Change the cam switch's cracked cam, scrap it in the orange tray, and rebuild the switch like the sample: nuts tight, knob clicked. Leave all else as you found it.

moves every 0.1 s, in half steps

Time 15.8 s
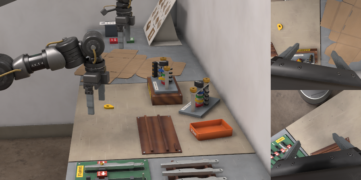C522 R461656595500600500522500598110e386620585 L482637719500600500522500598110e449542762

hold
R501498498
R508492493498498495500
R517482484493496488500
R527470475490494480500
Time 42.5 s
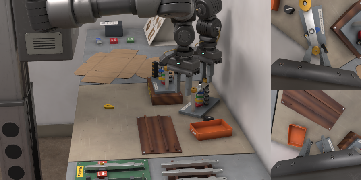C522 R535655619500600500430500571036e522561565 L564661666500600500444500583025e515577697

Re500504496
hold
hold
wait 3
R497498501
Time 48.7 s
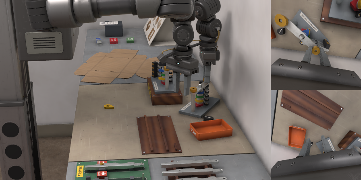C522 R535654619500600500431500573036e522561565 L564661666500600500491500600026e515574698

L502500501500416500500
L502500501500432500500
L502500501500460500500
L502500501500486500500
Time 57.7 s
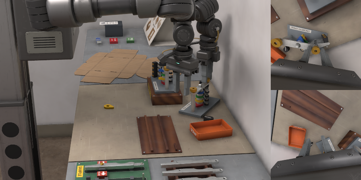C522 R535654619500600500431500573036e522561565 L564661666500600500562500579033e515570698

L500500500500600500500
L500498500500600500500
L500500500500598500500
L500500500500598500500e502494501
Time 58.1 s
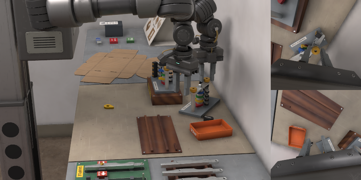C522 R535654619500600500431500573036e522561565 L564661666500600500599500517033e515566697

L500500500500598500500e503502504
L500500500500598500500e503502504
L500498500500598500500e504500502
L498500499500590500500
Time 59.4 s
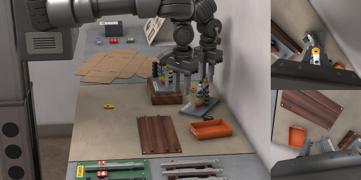C522 R535654619500600500431500573036e522561565 L564661666500600500567500426026e515566697

L500500500500494500500
L500500500500474500500
L500500500500448500490
L500500500500424500500
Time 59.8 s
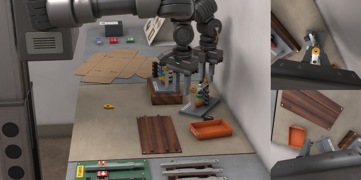C522 R535654619500600500431500573036e522561565 L564661666500600500580500440026e515568697

L500498500500408500500
L500498500500402500500
L500498500500402500500
L500498500500402500500e500508500
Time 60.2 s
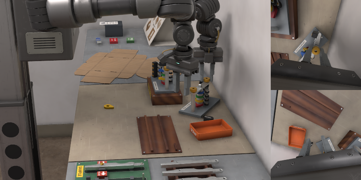C522 R535654619500600500431500573036e522561565 L564661666500600500600500506026e515572698

L500498500500402500500e500498500
L500498500500400500500
L500500500500400500500e503502499
L500498500500402500500e503494499
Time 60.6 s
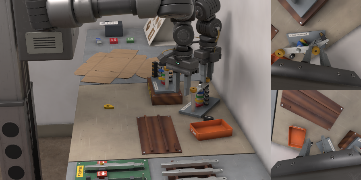C522 R535654619500600500431500573036e522561565 L564661666500600500571500571026e515573698

L500498500500402500500e500496500
L502498501500400500500e500500500
L502498501500400500500
L502498501500400500500
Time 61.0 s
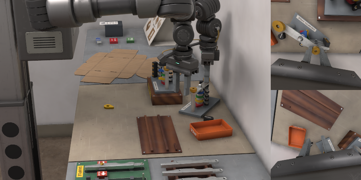C522 R535654619500600500431500573036e522561565 L564661666500600500505500600026e515573698

L502498501500406500500
L502498501500418500500
L502498501500438500500
L502500501500466500500
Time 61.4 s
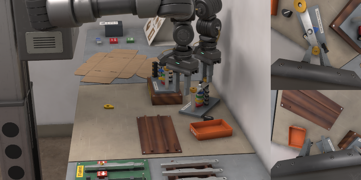C522 R535654619500600500431500573036e522561565 L564661666500600500449500586026e515577698

hold
hold
L502500501500500500510
L502500501500500500507
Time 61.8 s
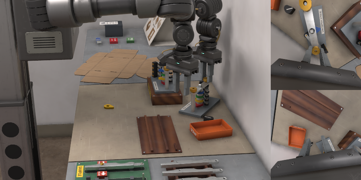C522 R535654619500600500431500573036e522561565 L564661666500600500444500583026e515577698

hold
hold
L498500499500502500500
L498498499500516500500
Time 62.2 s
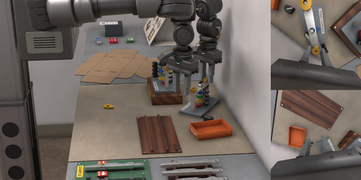C522 R535654619500600500431500573036e522561565 L564661666500600500445500584033e515577698

L500498500500540500500
L500500500500566500500e499484502
L498500499500586500500
L499498502500596500500
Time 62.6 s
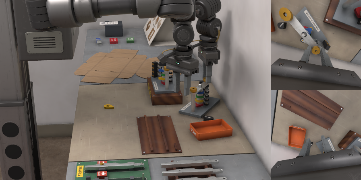C522 R535654619500600500431500573036e522561565 L564660666500600500494500600033e515574698

L499500502500598500500
L500500500500598500500
L500500500500598500500e499478497
L500500500500600500500
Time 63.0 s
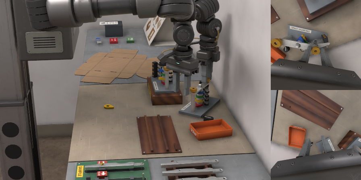C522 R535654619500600500431500573036e522561565 L564661666500600500562500578033e515571698

L500498500501600498500
L498498499500598500500
L500498500500596500500
L500500500500598500500e501490498
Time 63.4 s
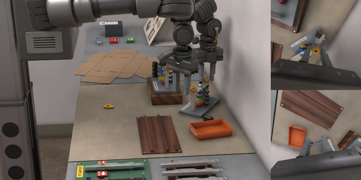C522 R535654619500600500431500573036e522561565 L564660666500600500599500517033e515566697

L500500500500598500500
L500500500500598500500e502500501
L499500502500598500500e501504503
L499500502500588500500e501504503
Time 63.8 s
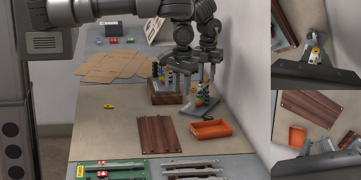C522 R535654619500600500431500573036e522561565 L564661666500600500585500447033e515566697

L500500500501572498500
L500500500500548500500
L500498500500522500500
hold
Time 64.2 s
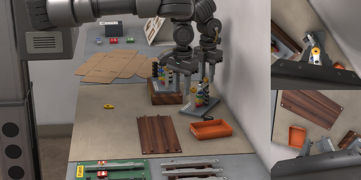C522 R535654619500600500431500573036e522561565 L564660666500600500566500425033e515565697

hold
L500500500500498500487
hold
hold
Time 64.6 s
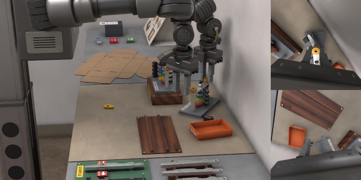C522 R535654619500600500431500573036e522561565 L564660666500600500567500426026e515565697

hold
hold
L498500499500486500491
L498500499500462500500
L498500499500434500500
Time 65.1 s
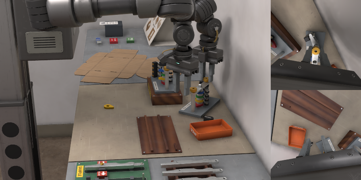C522 R535654619500600500431500573036e522561565 L564660666500600500579500439026e515566697

L498500499500414500500
L500500500500404500500
L500500500500400500500
L501500498500400500500
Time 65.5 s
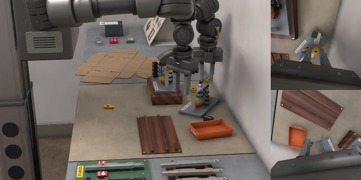C522 R535654619500600500431500573036e522561565 L564660666500600500600500505026e515571698

L501500498500400500500e500512500
L501500498500400500500e500502500
L501500498500400500500
L501500498500400500500e499502497
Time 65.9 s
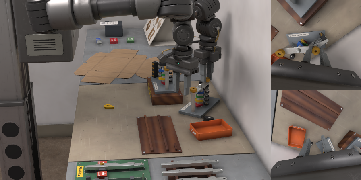C522 R535654619500600500431500573036e522561564 L564660666500600500571500570026e516573698

L503500499500400500500e500496500
Re501496503 L503500499500400500500e499498497
L503500499500400500500e499502497
L503500499498400499500
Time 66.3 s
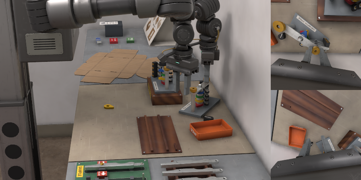C522 R535654619500600500431500573036e522560565 L564660666500600500505500600026e515572698

L502500501500402500500
L502500501500412500500
L502500501500428500500
L502500501500452500500
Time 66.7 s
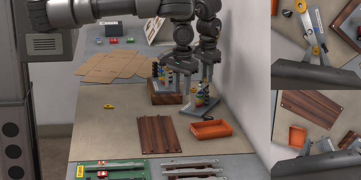C522 R535654619500600500431500573036e522561565 L564660665500600500449500586026e515576698

L502500501500478500500
hold
hold
L502500501500502500510
L502500501500502500508
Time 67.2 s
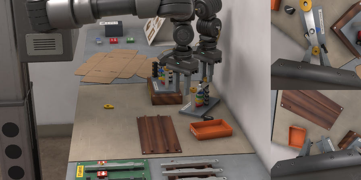C522 R535654619500600500431500573036e522561565 L564660665500600500444500583026e515577698

hold
hold
L500500500500506500500
L500500500500528500500
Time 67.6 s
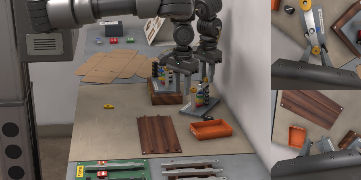C522 R535654619500600500431500573036e522561565 L564660666500600500445500584034e515576698

L499500502501552498500
L499500502501576498500
L499500502500592500500
L500498500499598502500
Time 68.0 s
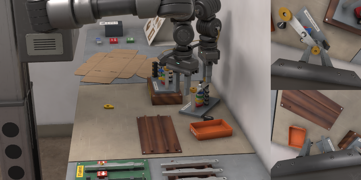C522 R535654619500600500431500573036e522561565 L564661666500600500494500600034e516574699

L499498497500598500500
L498500499500600500500e500474500
L500500500500598500500
L500498500500598500500
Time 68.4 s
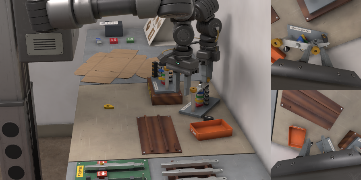C522 R535654619500600500431500573036e522561565 L564660666500600500562500579034e515570698

L500500500500600500500
L500500500500600500500
L500500500500598500500
L500498500500598500500e502492501
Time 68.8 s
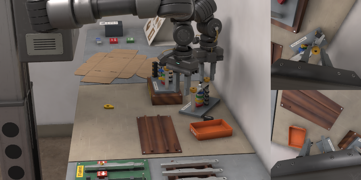C522 R535654619500600500431500573036e522561565 L564660666500600500599500517034e515566697

L497500501500598500500e502504505
L500500500500598500500e503504504
L500500500500594500500
L500498500500582500500e502498501
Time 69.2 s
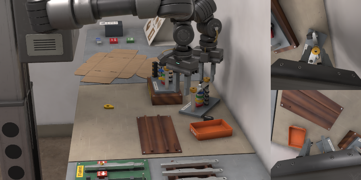C522 R535654619500600500431500573036e522561565 L564661666500600500585500448034e515566697

L500498500501562498500
L500500500500534500500
L499502502500512500500
L500500500
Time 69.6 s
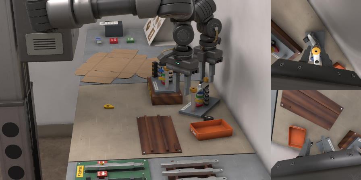C522 R535654619500600500431500573036e522561565 L564660666500600500566500425034e515565697

hold
hold
L500498500500500500487
hold
hold
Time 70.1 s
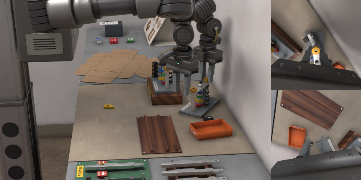C522 R535654619500600500431500573036e522561565 L564660666500600500566500425027e515565697

hold
L500500500500498500500
L500500500500484500500
L500500500500460500490
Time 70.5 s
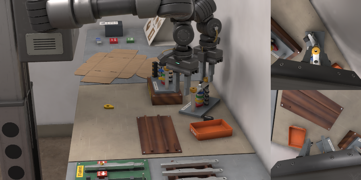C522 R535654619500600500431500573036e522561565 L564660666500600500572500431026e515566697

L500500500500436500500
L500500500500416500500
L500500500500404500500
L500500500500402500500
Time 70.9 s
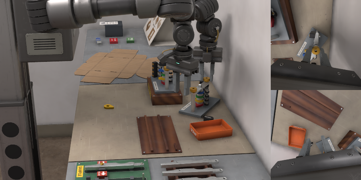C522 R535654619500600500431500573036e522561565 L564660666500600500599500487026e515570698

L500500500500400500500
L500500500500402500500e500510500
L500500500500400500500e500500500
L500500500500402500500e500500500
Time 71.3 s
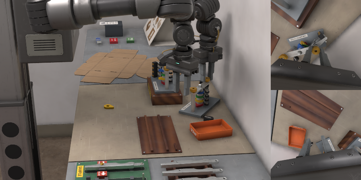C522 R535654619500600500431500573036e522561565 L564660666500600500582500557026e516572698

L500500500500402500500e500500500
L500500500500400500500e498498499
L500500500500400500500
L500500500500400500500e500502500
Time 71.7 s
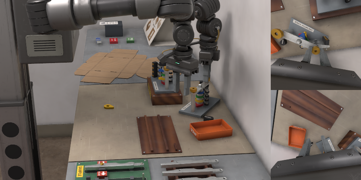C522 R535654619500600500431500573036e522561565 L564660666500600500523500597026e515573698

L500500500498400499500
L500498500500402500500
L500498500500410500500
L500496500498426499500
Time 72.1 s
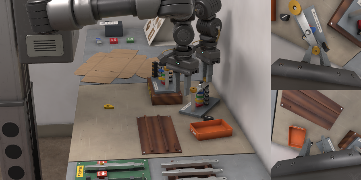C522 R535654619500600500431500573036e522561565 L564660666500600500457500590026e515575698

L500496500500454500500
L500496500500480500500
hold
hold
L500500500
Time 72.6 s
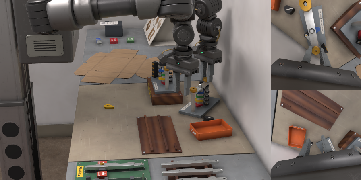C522 R535654619500600500431500573036e522561565 L564660666500600500444500583026e515576698

hold
hold
hold
L500500500500500500510
L500500500500500500507
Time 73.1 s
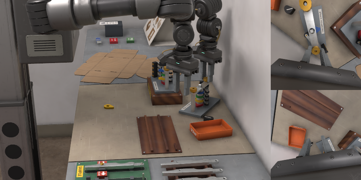C522 R535654619500600500431500573036e522561565 L564660666500600500444500583035e515577698

hold
hold
L498500499500502500500
L500498500500522500500
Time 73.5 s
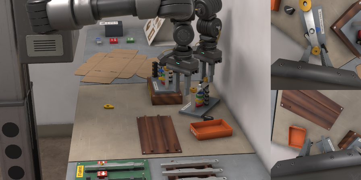C522 R535654619500600500431500573036e522561565 L564660665500600500446500584033e515577698

L501496503500548500500
L499496502500572500500
L500498500498588499500e498476508
L500500500498596499500
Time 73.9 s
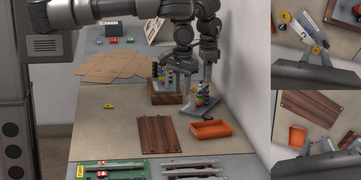C522 R535654619500600500431500573036e522561565 L564660666500600500499500600033e516574699

L499500502500598500500e502470501
L500500500501598498500
L500500500501600498500
L498500499500598500500
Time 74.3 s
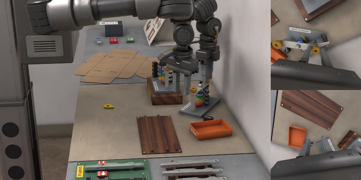C522 R535654619500600500431500573036e522561565 L564660666501600500566500575033e515568699

L498500499500598500500
L500500500500598500500
L502500501500598500500e500498496
L500500500500598500500e502504501
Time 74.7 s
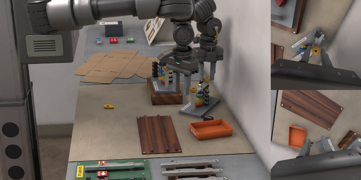C522 R535654619500600500431500573036e522561565 L564660665500600499599500512033e515565698

L500502500501598498500e501506503
L499500502501600498500
L499500502500598500500e500498500
L500498500500586500500e500506500
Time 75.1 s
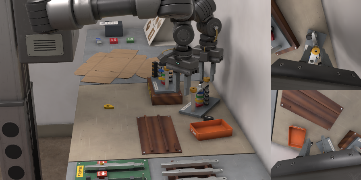C522 R535654619500600500431500573036e522561565 L564660666500600500583500444033e515565698

L498502499500568500500
L500500500500540500500
hold
hold
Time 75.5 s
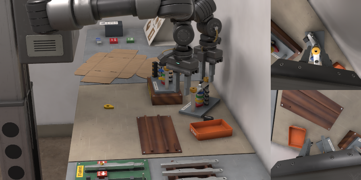C522 R535654619500600500431500573036e522561565 L564660666500600500567500425033e515566698

L500500500501500498487
hold
hold
hold
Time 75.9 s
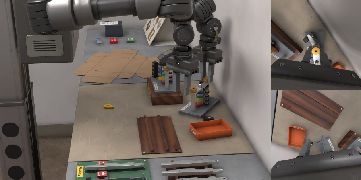C522 R535654619500600500431500573036e522561565 L564660666501600500566499425026e515565698

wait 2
L500500500500496500500
L500500500500478500490
L500500500500454500500
L500500500499428502500
